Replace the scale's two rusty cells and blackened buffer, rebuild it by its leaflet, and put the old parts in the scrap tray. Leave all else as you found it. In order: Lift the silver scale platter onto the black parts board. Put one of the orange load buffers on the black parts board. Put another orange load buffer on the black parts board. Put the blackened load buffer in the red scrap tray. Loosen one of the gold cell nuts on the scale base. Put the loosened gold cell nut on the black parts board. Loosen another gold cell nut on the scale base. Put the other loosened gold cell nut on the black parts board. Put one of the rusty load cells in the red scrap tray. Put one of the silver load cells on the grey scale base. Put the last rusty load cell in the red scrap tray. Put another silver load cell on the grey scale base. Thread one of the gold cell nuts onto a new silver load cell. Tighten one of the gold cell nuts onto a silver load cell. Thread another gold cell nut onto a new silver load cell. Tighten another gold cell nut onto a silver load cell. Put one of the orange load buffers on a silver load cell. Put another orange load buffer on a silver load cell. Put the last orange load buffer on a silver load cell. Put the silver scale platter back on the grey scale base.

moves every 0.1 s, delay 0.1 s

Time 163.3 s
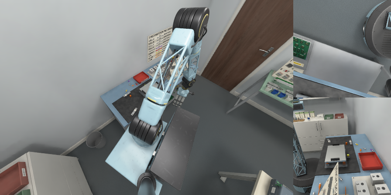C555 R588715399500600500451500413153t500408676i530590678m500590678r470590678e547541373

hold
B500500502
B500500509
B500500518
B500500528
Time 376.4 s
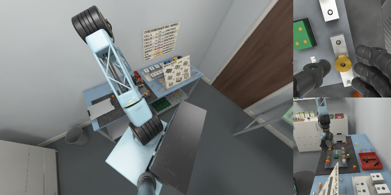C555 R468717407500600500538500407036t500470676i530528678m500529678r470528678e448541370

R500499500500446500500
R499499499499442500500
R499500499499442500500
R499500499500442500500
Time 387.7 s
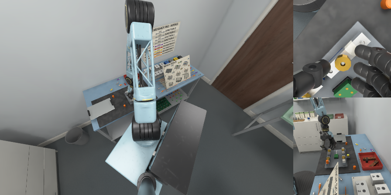C555 R469717406500600500401500513037t500469676i530528678m500529678r470528678e496538383

R500500501500443500500
R500500501499445500500
R500500501500446500500
R499500501500449501500
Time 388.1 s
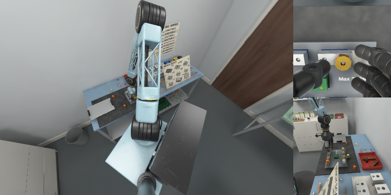C555 R469716407501600500422500438037t500469676i530528678m500529678r470528678e507541385

R499500500500450501500e529511506
R499500500500452500500
R500500500500453500500e525511505
R498500499500453500500
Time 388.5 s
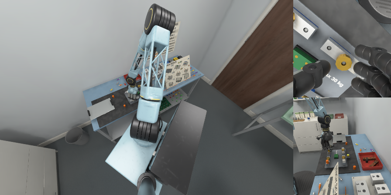C555 R469716407500600500479500402037t500469676i530528678m500529678r470528678e518545388

R499500500500453500500
R499500500500454500500e520511504
R499504499500455501500
R500508499500457501500i500499500m500499500
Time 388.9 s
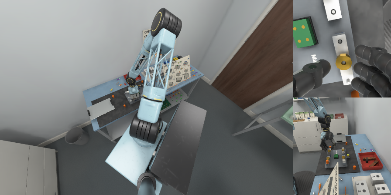C555 R468717407500600500543500410037t500469676i530528678m500529678r470528678e527550390

R500509500500467500500t500504500i500496500m500496500r500497500
R499506500500480500500t500507500i500492500m500492500r500493500
R500503499500491500500t500510500i500490500m500490500r500490500
Rt500505500i500495500m500501500r500496501
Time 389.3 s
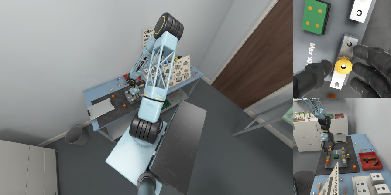C555 R468719407500600500571500429027t500475676i530521678m500525679r470522678e528553392

R499501501t500501500i500495500m500502499r500496500
Rt500502499i500499500m500496499r500501500
Rt500505498i500498499m500492498r500499499
R500500500500503500500t500508497i500497498m500490498r500498498e502501500
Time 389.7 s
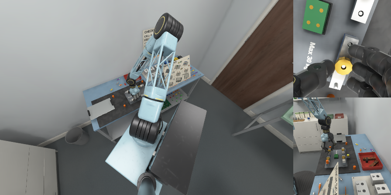C555 R468720407500600500571500429026t500476676i530517678m500526679r470520678e528553392

R500500500500510500500r500497499
R500501500500519500500
R500501500500531500500e490495499
R500501500500540500500
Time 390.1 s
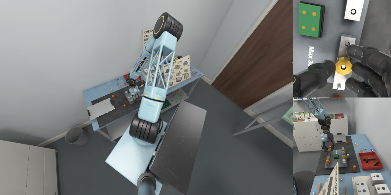C555 R468720407500600500551500414025t500478675i530515676m500526679r470517677e527552392

R501500500500545500500e485492498
R501500500500546500500
R500501500500547500500e482492498
R501501500500547499500
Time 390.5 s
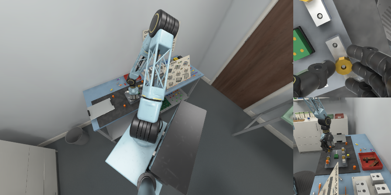C555 R469720407500600500489500401025t500478675i530515676m500526679r470517677e520549390

R500501500500547499500
R501500499500547500500e479492496
R501500499500548500500
R501500498500549500500
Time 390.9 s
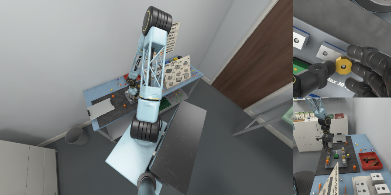C555 R469720407500600500430500429023t500478675i530515676m500525679r470517677e511545389

R500500499500551500500m500491498
R500500499500552500500
R500500499500555500500e474493495
R499500498499557500500
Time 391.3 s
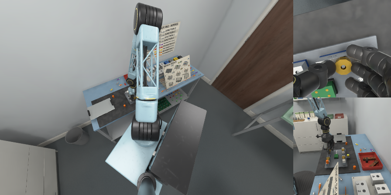C555 R469720407500600500400500495023t500478675i530515676m500524679r470517677e499541386

R499500499499558500500
R499500499500558499500
R499500499500558499500
R498500499500558500500
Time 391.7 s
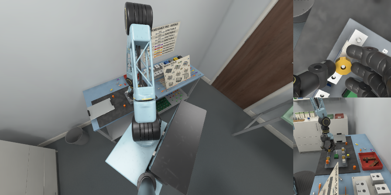C555 R469720406500600500428501570023t500478675i530515676m500524679r470517677e489540384

R499500499500558500500
R498500500500558500500
R498500500501558500500
R499500500501558500500
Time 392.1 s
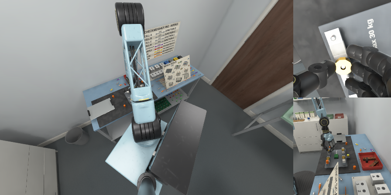C555 R469720406500600500503500600023t500478675i530515676m500524679r470517677e481539382

R499500501500559500500
R498500501500559500500
R499500501500558500500
R499500501500557499500
